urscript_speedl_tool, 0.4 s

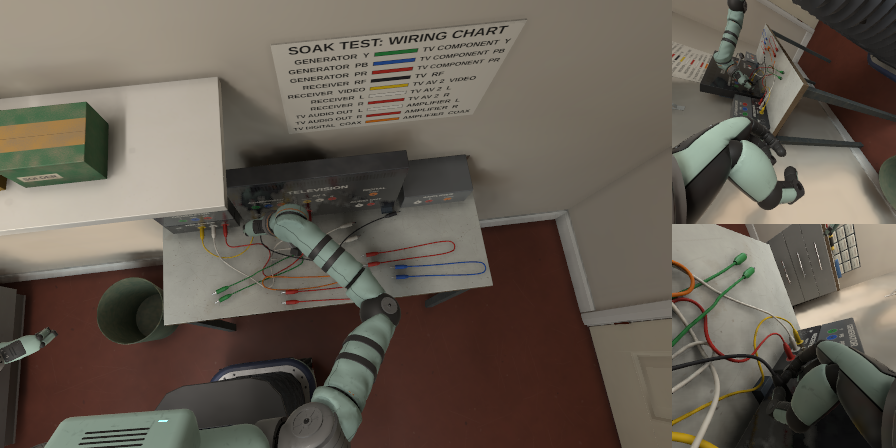R -203 1157 327, -5 93 37, -99 1 -14, 2, tips 15 28 90, 16 48 92, 5 38 53. L -696 1093 38, -17 91 37, -91 0 -41, 8, tips 15 -24 91, 15 -54 92, 6 -36 62. Base. Camera 1218, 0 96 28, 100 0 0

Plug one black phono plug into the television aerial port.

speedl(in_tool([-0.004, 0.000, 0.001, -0.01, 0.00, 0.00]), a=5) # right
rq_move(255) # right
set_thumb([0.000, 0.007, -0.005]) # right
set_index([0.001, -0.006, -0.004]) # right
set_middle([0.000, 0.000, 0.000]) # right
speedl(in_tool([0.001, 0.000, 0.000, 0.00, 0.00, 0.00]), a=5) # left
rq_move(228) # left
set_thumb([0.000, 0.000, 0.000]) # left
set_index([0.000, 0.000, 0.000]) # left
set_middle([0.000, 0.000, 0.000]) # left
set_base([0.000, 0.000, 0.000])
